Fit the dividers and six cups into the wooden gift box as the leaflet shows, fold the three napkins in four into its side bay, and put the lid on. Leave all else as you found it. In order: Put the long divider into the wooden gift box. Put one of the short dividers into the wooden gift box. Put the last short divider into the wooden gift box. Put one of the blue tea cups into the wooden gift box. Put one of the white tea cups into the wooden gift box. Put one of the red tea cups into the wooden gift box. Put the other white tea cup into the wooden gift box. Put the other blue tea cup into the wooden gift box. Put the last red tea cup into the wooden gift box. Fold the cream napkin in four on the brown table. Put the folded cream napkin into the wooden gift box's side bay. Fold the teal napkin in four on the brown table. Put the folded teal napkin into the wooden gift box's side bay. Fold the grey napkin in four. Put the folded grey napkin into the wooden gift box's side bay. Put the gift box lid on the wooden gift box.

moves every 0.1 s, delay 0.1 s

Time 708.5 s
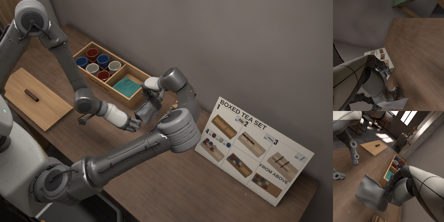C556 R473774448498600501421498561001t518545632i524562635m507562635r489558632e499688356 L451776419536582544422501562049t513482634i525417635m506416635r489416632e381661448

Rt500508497
Rt500508497
Rt500508497
Rt500508497
Rt500508497
Rt500508497
Rt500508497
Rt500508497
Rt500508497
Rt500508497
Rt500508497
Rt500508497
Rt500508497
Rt500508497
Rt500508497
Rt500508497
Rt500508497
Rt500508497
Rt500508497
Rt500508497
Rt500508497
Rt500508497
Rt500508497
Rt500508497
Rt500508497
Rt500508497
Rt500508497
Rt500508497
Rt500508497
Rt500508497
Rt500508497
Rt500508497
Rt500508497
Rt500508497
Rt500508497 L499498501499500500500
Rt500508497 L500497504498501501500i500499500r500499500
Rt500508497 L501496507497501503500t500501500
Rt500508497 L502494510495501504500
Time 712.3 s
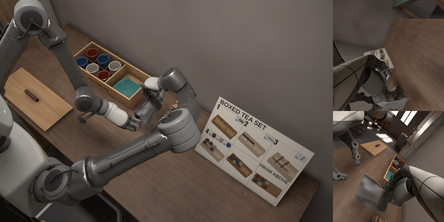C556 R473774448498600501421498561001t518545632i524562635m507562635r489558632e499688356 L451776421535584542422501563050t513482634i525416635m506416635r489416632e378661451

Rt500508497 L503493512494502504500t500502500i500498500m500499500r500498500
Rt500508497 L503493513493502505500t500501500i500499500r500499500
Rt500508497 L504493513493502506500t500502500i500498500m500498500r500498500
Rt500508497 L505494513493502505500t500501500i500499500m500499500r500499500
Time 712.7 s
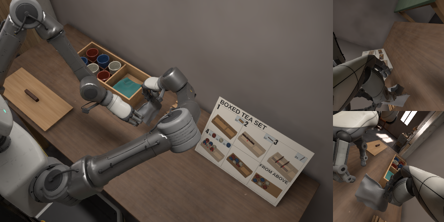C556 R473774448499600501421498561001t518545632i524562635m507562635r489558632e499688356 L453773427528591531424501565053t513484634i525414635m506414635r489414632e371664461

Rt500508497 L506495514493502505500t500502500i500498500m500498500r500498500
Rt500508497 L506497514493502506500t500501500i500499500m500499500r500499500
Rt500508497 L507498512493501506500t500502500i500498500m500498500r500498500
Rt500508497 L507498511494501505500t500501500i500499500m500499500r500499500
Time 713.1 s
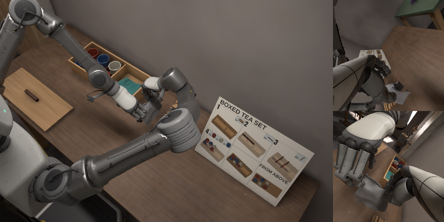C556 R473774448499600501421498561001t518545632i524562635m507562635r489558632e499688356 L456772431522595522426501567056t513485634i525413635m506413635r489412632e367669468

Rt500508497 L505499509495501503500t500502500i500498500m500498500r500498500
Rt500508497 L503499506497501502500
Rt500508497 L501499504498501501500
Rt500508497
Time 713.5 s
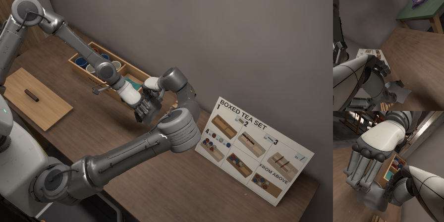C556 R473774448499600501421498561001t518545632i524562635m507562635r489558632e499688356 L458772434518597516427502568059t512487634i525411635m506411635r489411632e366673471

Rt500508497
Rt500508497
Rt500508497
Rt500508497
Rt500508497
Rt500508497
Rt500508497
Rt500508497
Rt500508497 L498499499500499500500
Rt500508497 L497499497501498498500
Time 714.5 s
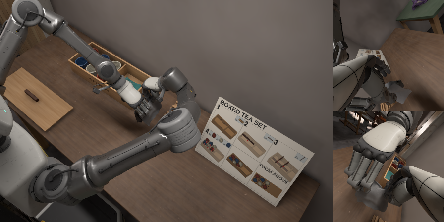C556 R473774448498600501421498561001t518545632i524562635m507562635r489558632e499688356 L458772434518597517426502568059t512487634i525411635m506411635r489411632e366673471

Rt500508497 L496500495502496495500
Rt500508497 L493500492503494493500
Rt500508497 L491500490503492491500t500501500i500499500m500499500r500499500
Rt500508497 L490501488504491489500e504495494
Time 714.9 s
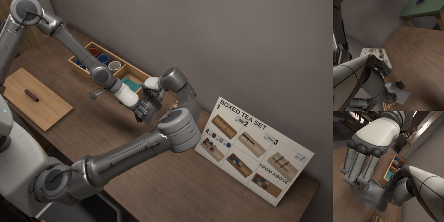C556 R473774448498600501421498561001t518545632i524562635m507562635r489558632e499688356 L456773431526594522421507561060t512487634i525411635m506411635r489410632e366671470

Rt500508497 L489502487504490488500e509495491
Rt500508497 L489502486504490487500e513497489
Rt500508497 L490502487505490488500t500501500i500499500m500499500r500499500e517501489
Rt500508497 L492503489505490488500e521506489
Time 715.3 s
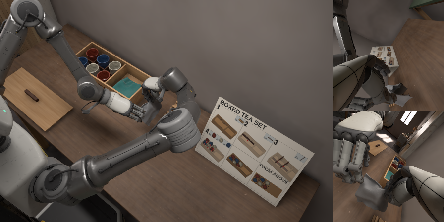C556 R473774448498600501421498561001t518545632i524562635m507562635r489558632e499688356 L453773426538587532415519549061t512488634i525410635m506410635r489410632e371669465

Rt500508497 L494503491505490488500t500501500e524510489
Rt500508497 L497506494505490488500e527516490
Rt500508497 L501507496504490488500t500501500i500499500m500499500r500499500
Rt500508497 L502508497504490487500e526534499
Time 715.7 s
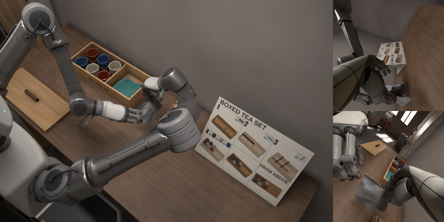C556 R473774448498600501421498561001t518545632i524562635m507562635r489558632e499688356 L452775424547577543413532538063t512489634i525410635m506409635r489409632e382675461

Rt500508497 L503509498505490487500t500501500m500499500e524542503
Rt500508497 L503509498505490488500e524542499
Rt500508497 L503509498505489488500t500501500i500499500m500499500r500499500e526539492
Rt500508497 L504508498505489487500e525540490
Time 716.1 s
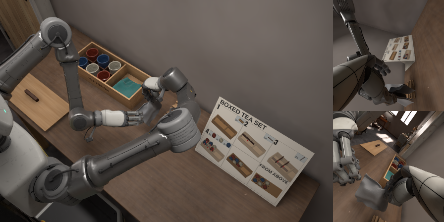C556 R473774448499600501421498561001t518545632i524562635m507562635r489558632e499688356 L454779424553563557416548525065t512490634i525409635m506408635r489408632e392692460

Rt500508497 L504509497505490487500t500501500r500499500e519547496
Rt500508497 L504509498505490488500e513553500
Rt500508497 L504509499505490488500t500501500i500499500m500499500r500499500e510554499
Rt500508497 L504509497505491488500e506555502
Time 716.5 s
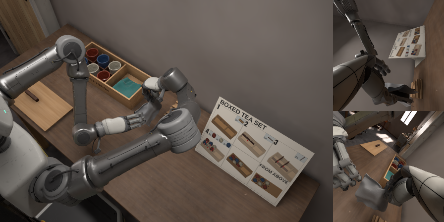C556 R473774448499600501421498561001t518545632i524562635m507562635r489558632e499688356 L456782423554549568423561517066t512490634i525408635m506408635r489407632e398712459

Rt500508497 L504508495504492489500e487581516
Rt500508497 L503507498504491489500t500501500e474594520
Rt500508497 L502508503504490489500i500499500e473587509
Rt500508497 L503507502504492490500t500501500m500499500r500499500e480564499
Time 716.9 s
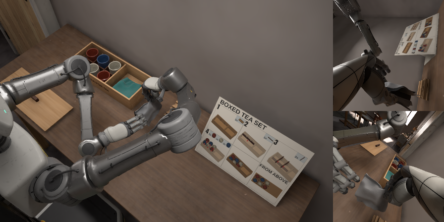C556 R473773448499600501421498561001t518545632i524562635m507562635r489558632e499688356 L458784423551539577430570510068t512491634i525407635m506407635r489407631e391747463

Rt500508497 L502506500503495493500e486543495
Rt500508497 L501503499502498496500e492522497
Rt500508497
Rt500508497 L499500501501500499500
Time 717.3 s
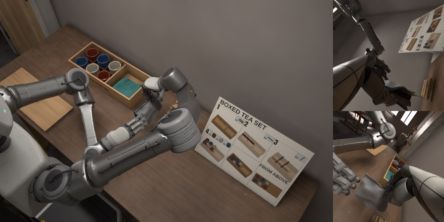C556 R473774448498600501421498561001t518545632i524562635m507562635r489558632e499688356 L459786423549534580434575509069t512491634i525407635m506406635r489406631e388759462

Rt500508497
Rt500508497
Rt500508497 L499499499
Rt500508497
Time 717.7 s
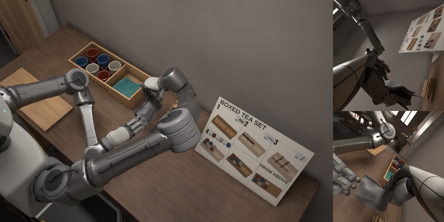C556 R473774448498600501421498561001t518545632i524562635m507562635r489558632e499688356 L459786423549533580434575509069t512491634i525407635m506406635r489406631e388759462

Rt500508497
Rt500508497
Rt500508497
Rt500508497
Rt500508497
Rt500508497
Rt500508497 L500499501e496504502
Rt500508497 L501499502e494507503
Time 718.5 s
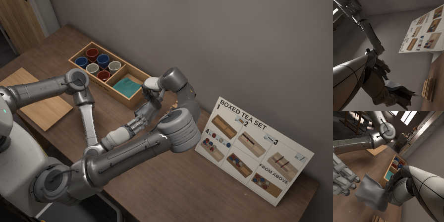C556 R473774448498600501421498561001t518545632i524562635m507562635r489558632e499688356 L459786423549533580434575509069t512491634i525407635m506406635r489406631e387759462

Rt500508497 L502500504e493507504
Rt500508497 L504500506e492506504
Rt500508497 L505500507e492505504
Rt500508497 L505499507e493505504
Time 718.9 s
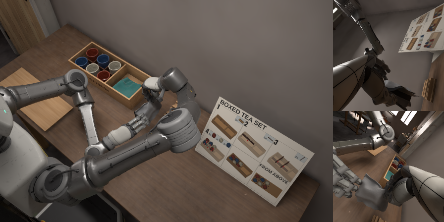C556 R473773448498600501421498561001t518545632i524562635m507562635r489558632e499688356 L461786425549533581434575509069t512491634i525407635m506406635r489406631e385762463

Rt500508497 L505499507e493506504
Rt500508497 L505499507e492506504
Rt500508497 L505497507e493504504
Rt500508497 L504496507e493504504
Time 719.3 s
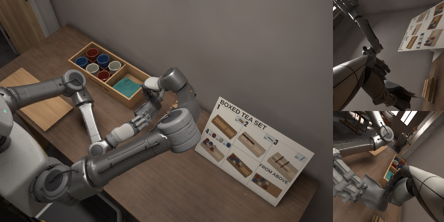C556 R473773448498600501421498561001t518545632i524562635m507562635r489558632e499688356 L464786428549533581434575509069t512491634i525407635m506406635r489406631e382764464

Rt500508497 L503496507e493504504
Rt500508497 L504495507t500499500i500501500m500501500r500501500e493503504
Rt500508497 L503494506t500496500i500503500e494503504
Rt500508497 L502493506t500499500i500502500e494503504
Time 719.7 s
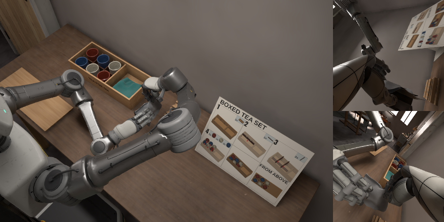C556 R473773448498600501421498561001t518545632i524562635m507562635r489558632e499688356 L466784432549533580434575509068t512491634i525407635m506407635r489406631e379766466

Rt500508497 L501492507r500503500
Rt500508497 L500492507t500496500i500503500m500502500r500506500
Rt500508497 L499493506t500499500i500502500m500501500r500501500
Rt500508497 L499493505t501496500i500505500m500504500r500502500
